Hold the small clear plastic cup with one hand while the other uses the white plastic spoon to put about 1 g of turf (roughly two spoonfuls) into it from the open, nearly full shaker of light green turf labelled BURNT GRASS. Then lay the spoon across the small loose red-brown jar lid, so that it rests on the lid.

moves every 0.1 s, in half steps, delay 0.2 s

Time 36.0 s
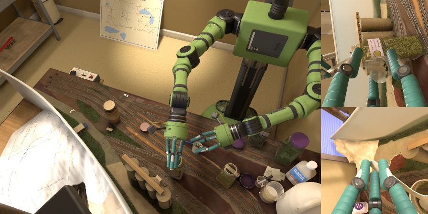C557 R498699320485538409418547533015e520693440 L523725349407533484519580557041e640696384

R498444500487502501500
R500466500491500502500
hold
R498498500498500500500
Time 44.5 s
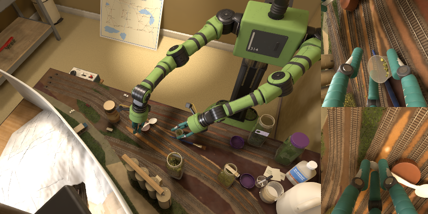C557 R456753383480595477469516594015e509703452 L505759381423564496536548580041e612700403

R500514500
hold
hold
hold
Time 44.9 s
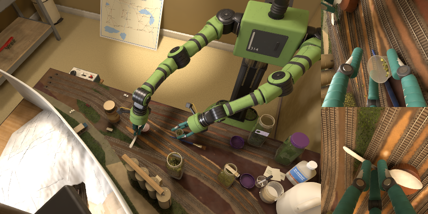C557 R456757383479595476469516594011e510704452 L506759381423564496536548580041e612700403

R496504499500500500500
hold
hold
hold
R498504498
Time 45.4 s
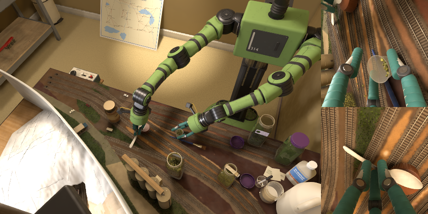C557 R456757383479595476469517594012e510705452 L506759381423564496536548580041e612700403

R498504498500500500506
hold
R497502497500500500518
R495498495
